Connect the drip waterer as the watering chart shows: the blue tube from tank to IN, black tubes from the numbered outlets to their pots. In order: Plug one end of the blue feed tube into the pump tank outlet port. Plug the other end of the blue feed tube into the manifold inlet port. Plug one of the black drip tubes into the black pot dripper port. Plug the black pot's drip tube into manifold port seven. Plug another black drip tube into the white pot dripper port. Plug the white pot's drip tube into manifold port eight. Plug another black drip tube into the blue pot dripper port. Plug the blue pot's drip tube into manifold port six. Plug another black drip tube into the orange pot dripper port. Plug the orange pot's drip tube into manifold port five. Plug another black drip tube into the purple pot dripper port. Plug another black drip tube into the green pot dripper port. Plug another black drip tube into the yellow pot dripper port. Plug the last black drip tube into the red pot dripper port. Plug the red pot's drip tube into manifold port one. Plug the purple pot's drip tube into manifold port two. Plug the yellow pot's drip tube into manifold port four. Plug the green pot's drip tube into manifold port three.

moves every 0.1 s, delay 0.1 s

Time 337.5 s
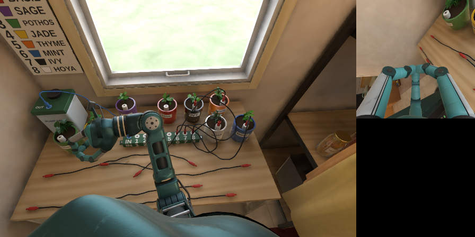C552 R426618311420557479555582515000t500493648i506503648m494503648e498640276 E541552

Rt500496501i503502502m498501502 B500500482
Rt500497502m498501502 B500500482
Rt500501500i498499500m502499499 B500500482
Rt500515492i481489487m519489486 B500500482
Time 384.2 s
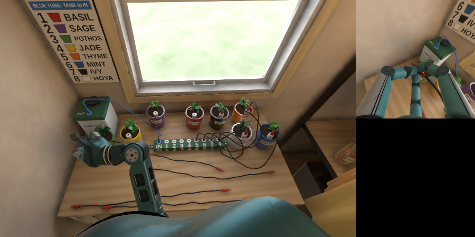C552 R419636331431544557570523567002t500495645i510506650m490506650e489648255 E460552

R529469529529503486500
R530476534527504483500
R531483539524505480500
R532491544520506478500
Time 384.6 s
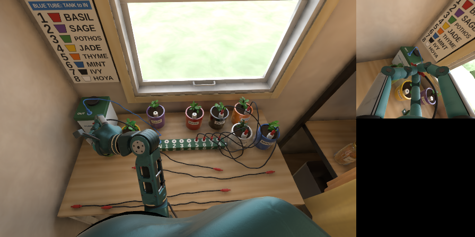C552 R432622343440528575573480566002t500495645i510506650m490506650e489646263 E460552

R533498548516506476500
R533505551512505474500
R533510552508505473500
R533516550503505472500
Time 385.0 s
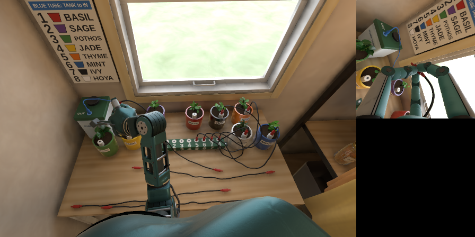C552 R446620363455526585563442551002t500495645i510506650m490506650e489641276 E460552

R532521548499505472500
R531526546496504472500
R529530542493503473500
R526537535489502474500
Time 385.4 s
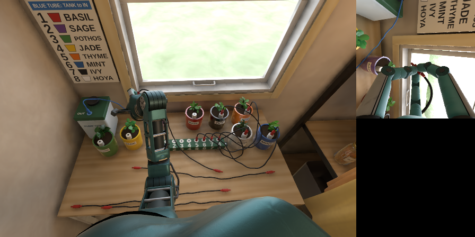C552 R460629384473539588538420547002t500495645i510506650m490506650e488633290 E460552

R522542528487501475500
R515546518486500478500
R508548510487499483500
R502545503491499489500
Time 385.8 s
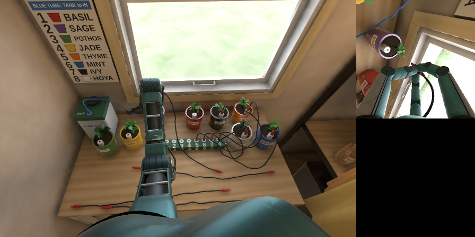C552 R471646396491560580510421561002t500495645i510506650m490506650e486624300 E460552

R500538500494499493500
R500528498
R500519499
R499511499
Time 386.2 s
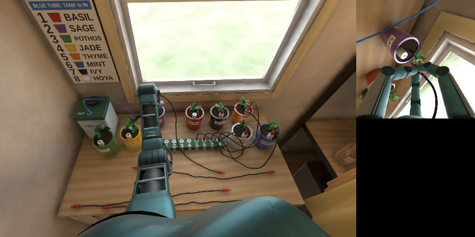C552 R472662397497568573500427568002t500495645i510506650m490506650e484622302 E460552

hold
hold
hold
hold
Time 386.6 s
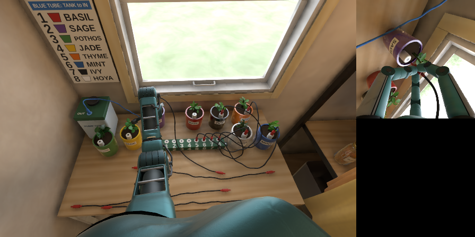C552 R471665396497568573500427568002t500495645i510506650m490506650e484623302 E460552

hold
hold
hold
hold
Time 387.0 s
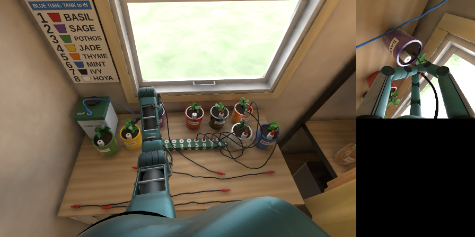C552 R471665396497568573500427568002t500495645i510506650m490506650e484623302 E460552

hold
hold
hold
hold
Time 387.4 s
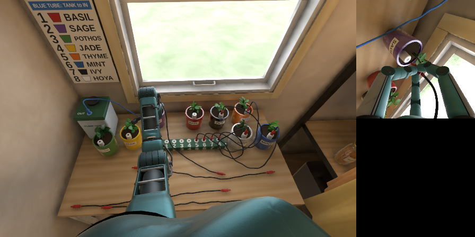C552 R471665396497568573500427568002t500495645i510506650m490506650e484623302 E460552

hold
hold
R500503499502500500500
R500507498503500501500
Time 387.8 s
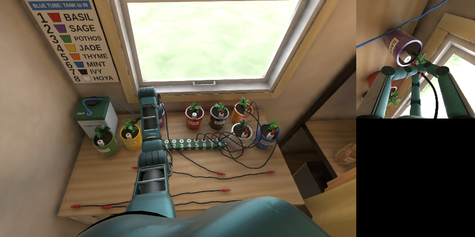C552 R471665396497568573500427568002t500495645i510506650m490506650e484623302 E460552

R500509498503501501500
R501509499
R500509500500500500500
R500509500
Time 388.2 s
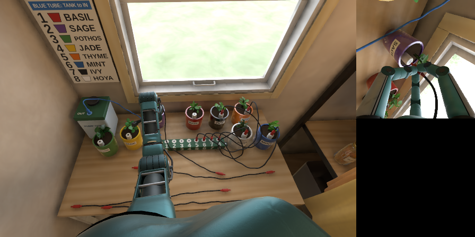C552 R471668396497565576501424565002t500495645i510506650m490506650e484625299 E460552

hold
hold
hold
hold
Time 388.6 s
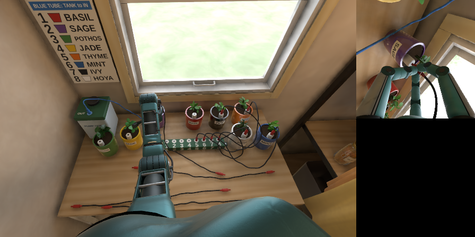C552 R471669396496565576501424565002t500495645i510506650m490506650e484625300 E460552

R500508500
R500511500
R501513500
R501514499
